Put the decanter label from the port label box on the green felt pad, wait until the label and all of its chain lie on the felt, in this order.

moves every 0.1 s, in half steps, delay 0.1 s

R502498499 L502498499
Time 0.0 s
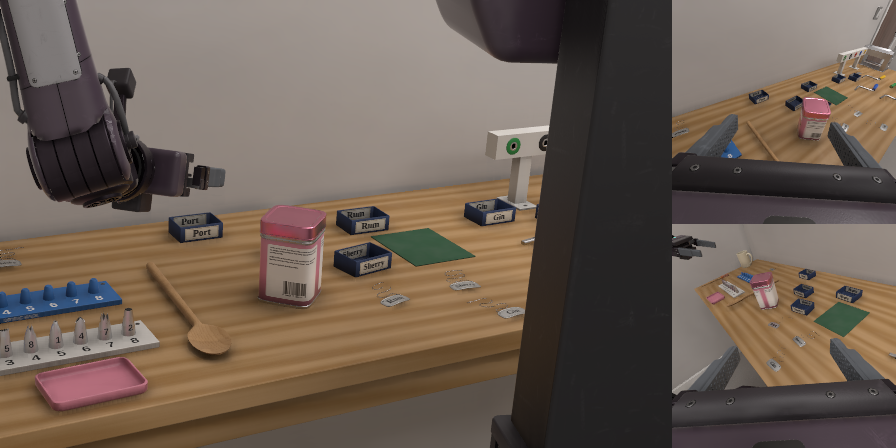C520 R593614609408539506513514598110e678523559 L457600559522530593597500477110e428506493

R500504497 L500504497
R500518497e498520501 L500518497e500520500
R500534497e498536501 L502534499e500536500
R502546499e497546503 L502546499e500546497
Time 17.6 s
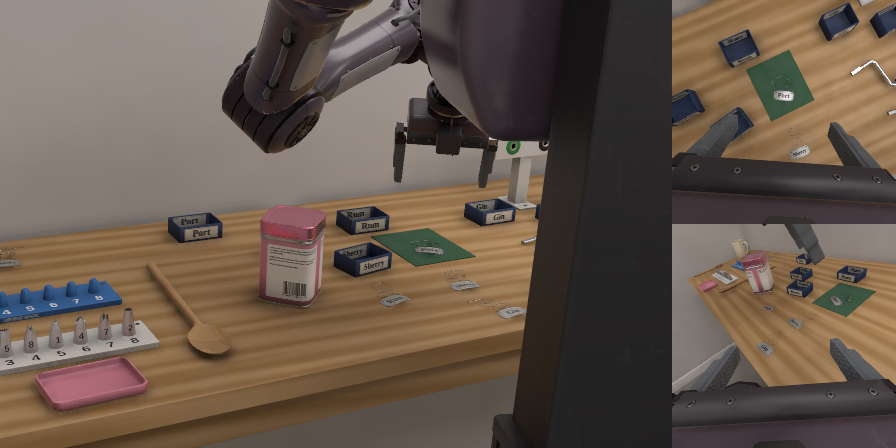C520 R593632609408539506513514598110e678540559 L544622634501591542600500497110e486577554

hold
hold
hold
hold
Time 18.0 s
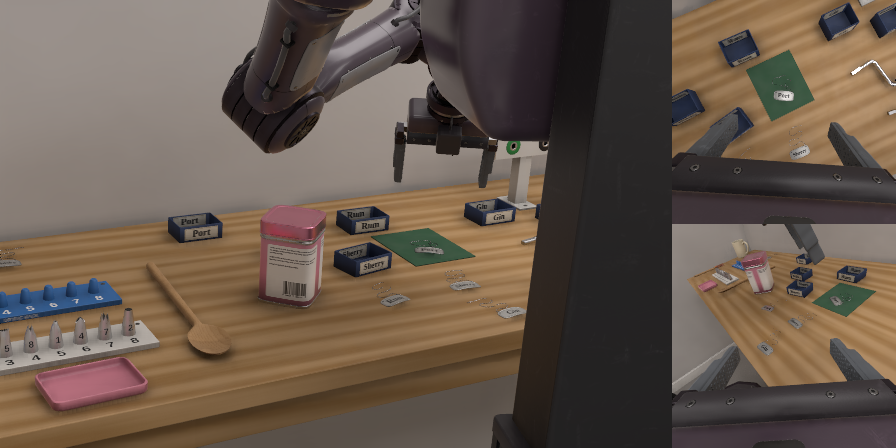C520 R593632609408539506513514598110e678540559 L544622634501591542600500497110e486577554

done
